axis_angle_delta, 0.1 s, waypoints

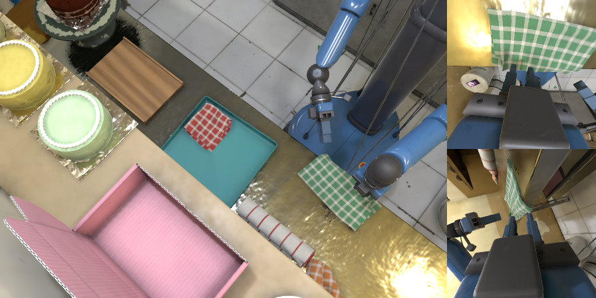R 339 -31 845, 61 71 -35, -19 -29 -94, 24. L 414 161 894, 0 1 -100, -14 -99 -1, 23. Base. Camera 864 76 2078, -20 -26 -94, -68 73 -5

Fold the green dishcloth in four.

right position: 0.0 -0.4 -0.1; rotation: -0.03 -0.82 0.58 1.7; gripper: 2.9
left position: 0.9 -2.4 0.0; rotation: -0.94 0.19 0.28 0.2
base: 0.0 0.0 0.0
